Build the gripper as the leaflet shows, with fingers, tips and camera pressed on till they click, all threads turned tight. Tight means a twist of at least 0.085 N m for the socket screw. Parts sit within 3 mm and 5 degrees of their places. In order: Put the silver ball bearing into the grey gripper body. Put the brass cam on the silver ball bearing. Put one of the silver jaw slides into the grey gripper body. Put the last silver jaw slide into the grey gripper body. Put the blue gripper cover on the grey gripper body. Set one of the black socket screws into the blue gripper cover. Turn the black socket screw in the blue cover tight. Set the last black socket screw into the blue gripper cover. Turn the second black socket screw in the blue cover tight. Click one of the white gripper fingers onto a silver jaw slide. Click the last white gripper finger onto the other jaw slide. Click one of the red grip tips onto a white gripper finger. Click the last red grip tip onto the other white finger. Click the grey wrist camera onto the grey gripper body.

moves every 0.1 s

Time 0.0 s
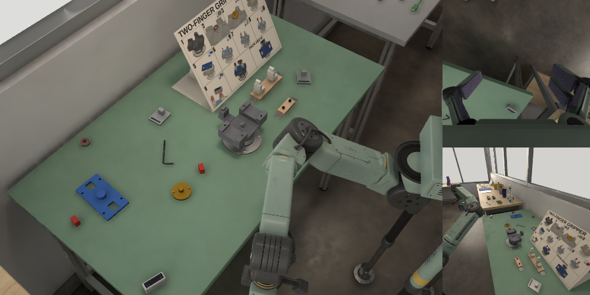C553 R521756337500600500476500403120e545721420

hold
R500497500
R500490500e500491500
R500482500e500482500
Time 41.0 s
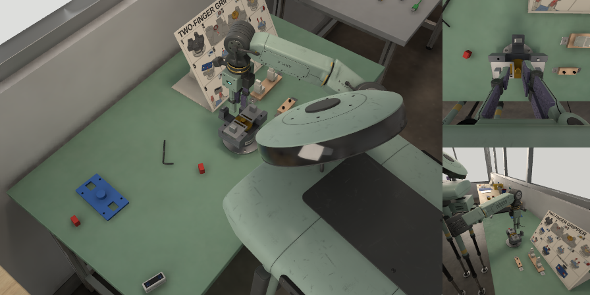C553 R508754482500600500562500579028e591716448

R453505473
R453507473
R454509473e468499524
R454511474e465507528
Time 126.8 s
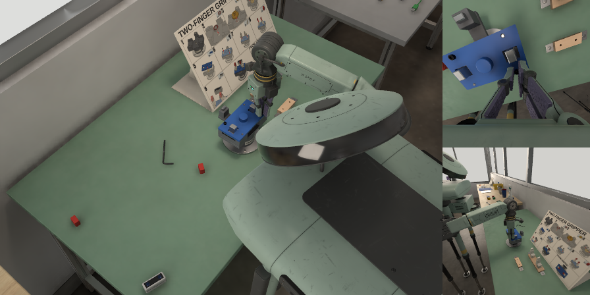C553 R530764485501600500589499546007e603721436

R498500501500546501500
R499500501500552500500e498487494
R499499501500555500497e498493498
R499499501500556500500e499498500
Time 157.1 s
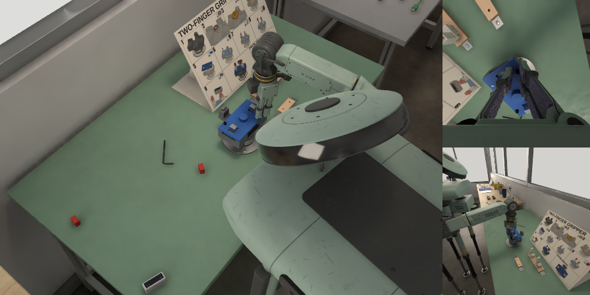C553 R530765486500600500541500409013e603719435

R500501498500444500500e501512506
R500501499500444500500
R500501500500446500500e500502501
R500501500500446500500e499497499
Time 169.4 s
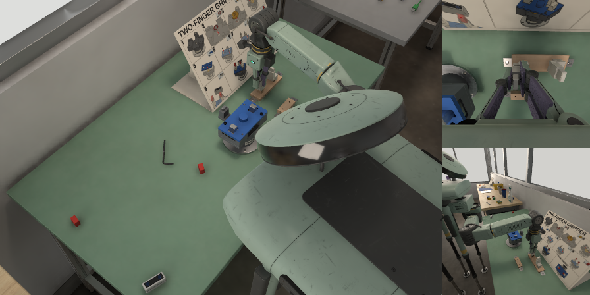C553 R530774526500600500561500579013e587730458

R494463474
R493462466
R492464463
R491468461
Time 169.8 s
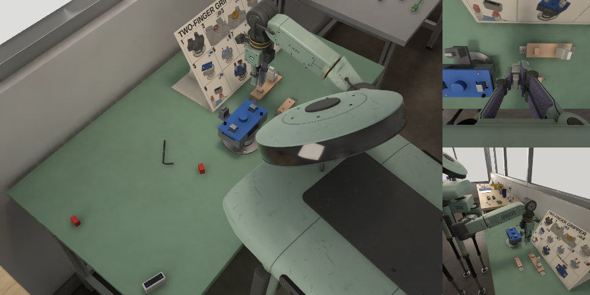C553 R527758513500600501561499579013e590722452

R490474457
R490483456
R490494458
R492503465
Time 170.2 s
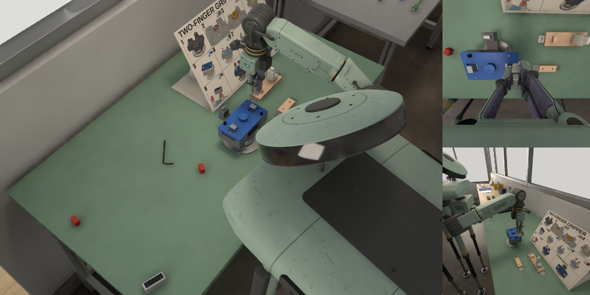C553 R523750494500600501561499579013e594717446

R495509477
R497511489
R499508496
hold
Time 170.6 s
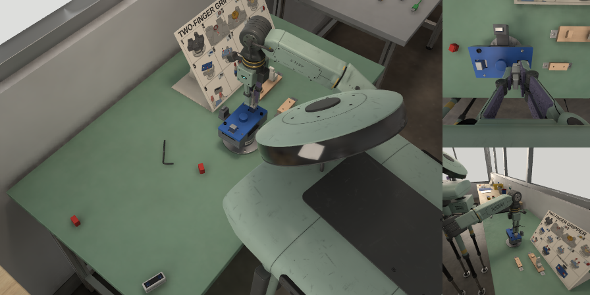C553 R521754488500600500561500579013e596718444

hold
hold
R500502500499501500500
R501503501499501501500
R501504501499501501500
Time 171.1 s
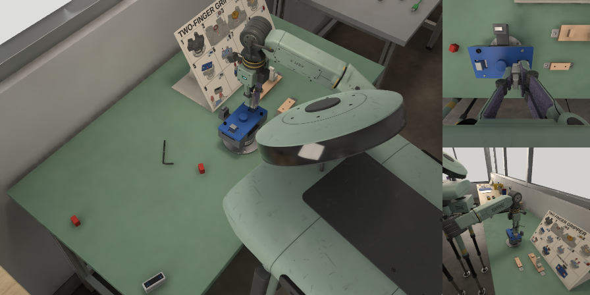C553 R521755488499600499562501578013e596719444

R500505500
R499505500
R500504500
R500504500
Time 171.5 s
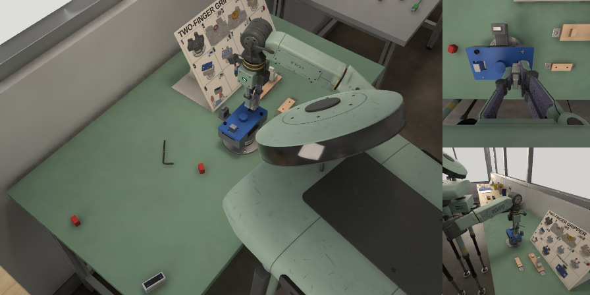C553 R521757488499600499563502578013e597720444

R500505500
R500505500
R500505500
R500505500
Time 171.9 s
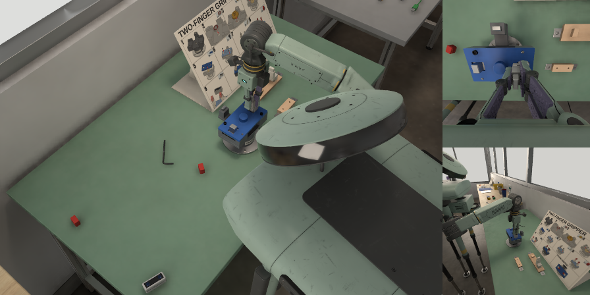C553 R521758488499600499562501578013e597720444

R500507500
R500509500
R500511500
hold
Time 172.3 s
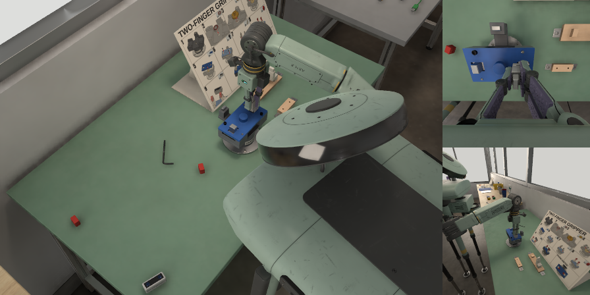C553 R521759488499600500563501578013e597721444

hold
R500508501
R500506501
R500505500
R500503500
R500501500
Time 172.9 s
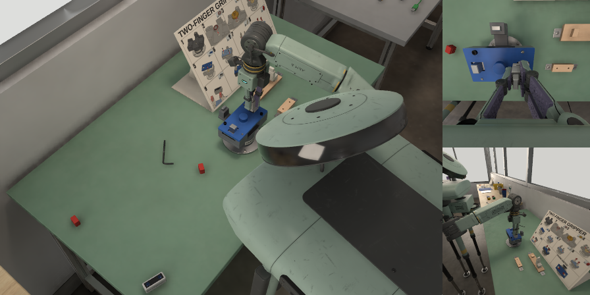C553 R521759488499600499563501578013e597721444

R500499500
R500498500
hold
hold
R500500500500500500510
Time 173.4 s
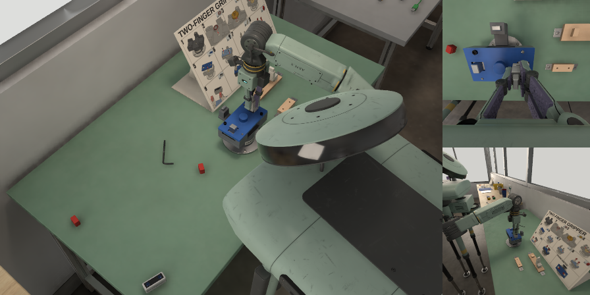C553 R521758488499600499562502578013e597721444

hold
hold
R500499500
R500492500501500499500
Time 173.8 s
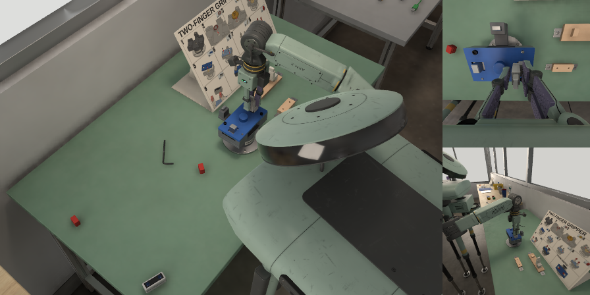C553 R521758488499600499563502578023e597721444

R500482500
R500471500501500499500
R501465503
R506472517
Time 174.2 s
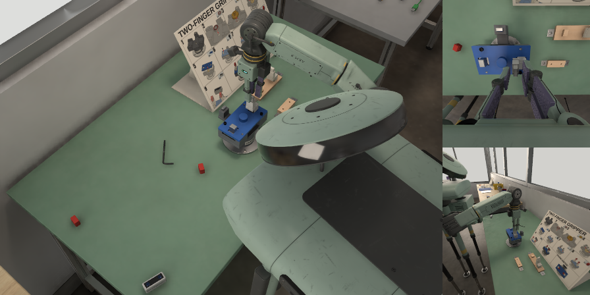C553 R522747488500600500562500578023e594715443

R512483532500500500505
R516500542
R518512545
R518519545500499500500
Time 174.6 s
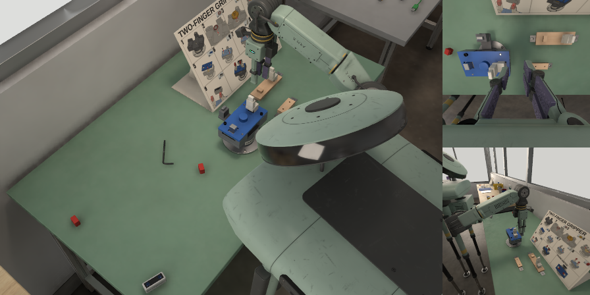C553 R528745505500600499562501578028e591716448

R518521545
R518523546
R517522545
R517523545
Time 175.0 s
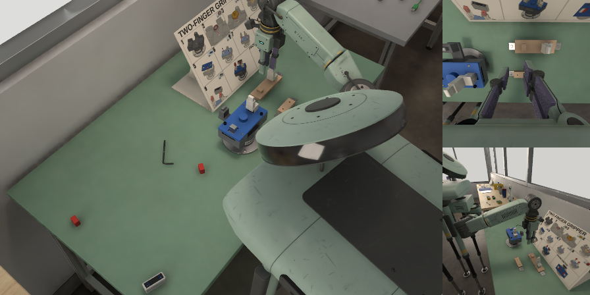C553 R536754524499600499562501579028e586721455

R517525544
R515530539502499499500
R513535533
R508537520
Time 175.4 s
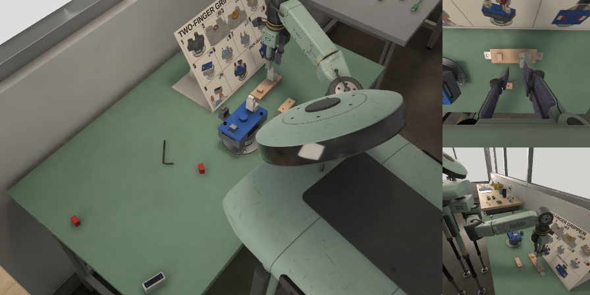C553 R542766541500600499561501579028e580727463

R503535508
R501527502
R500519500
R500510500
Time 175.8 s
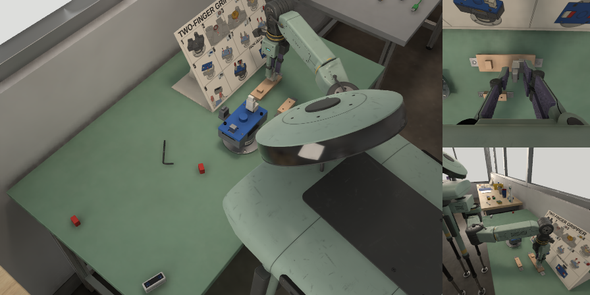C553 R543778543500600500561500579028e581733463

R500503500
hold
hold
R500503500
R500506500
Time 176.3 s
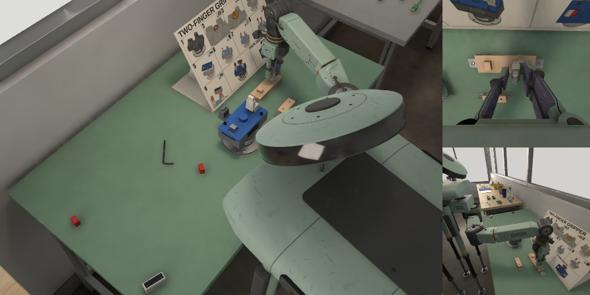C553 R543779543500600500561500579028e582734463

R500506500
R500505500
R500503500499500500500
hold
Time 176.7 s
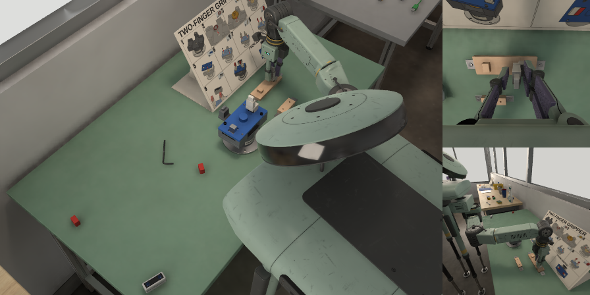C553 R543781543500600500561500579028e582735463

hold
R499500500500500500472
hold
hold
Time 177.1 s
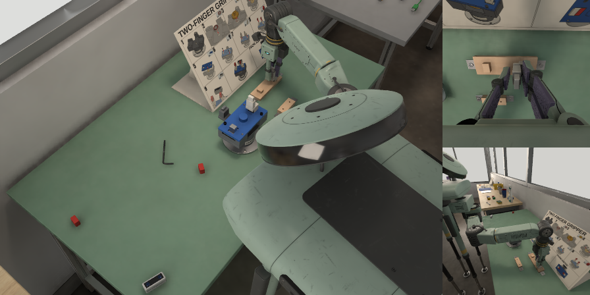C553 R543781543500600500561500579020e582735463

hold
hold
hold
hold
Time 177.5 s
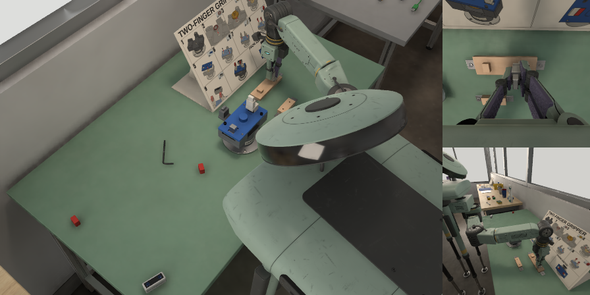C553 R543781543500600500561500579013e582735463

hold
hold
hold
R500491499
R499481498500497501500
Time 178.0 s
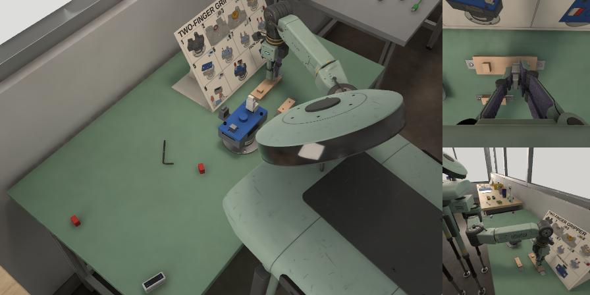C553 R543780543500600500561500579013e582734463

R495471490500488500500
R491467482500479500500e504479491
R488466474500470500500e507475487
R486467468499464500500e509480486
